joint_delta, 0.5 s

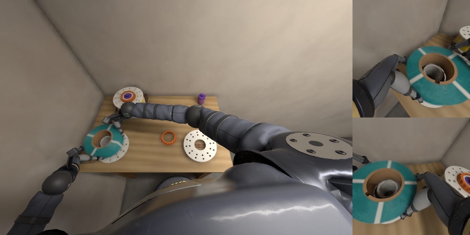R joints 52 -3 -74 61 51 -44 34, 527 201 100, -25 32 -91, 83 55 -4, 96, tips 12 -12 123, 24 110 123, 6 106 125, -10 40 66, -21 39 60. L joints -24 48 -6 121 8 -48 94, 431 324 98, 33 -42 -84, -74 -67 4, 96, tips 15 15 122, 24 -111 122, 6 -106 125, -10 -40 66, -21 -39 59. Torso joints 877. Base. Head -20 57. Camera 117 -23 715, 51 -19 -84, -34 -94 0

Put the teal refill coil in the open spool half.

R512491441478525551522494t520517503i504481505m500500500r500500499l500500500 L515475480477481518498498t522476505i504525506m500500500r500500500l500500500 T501
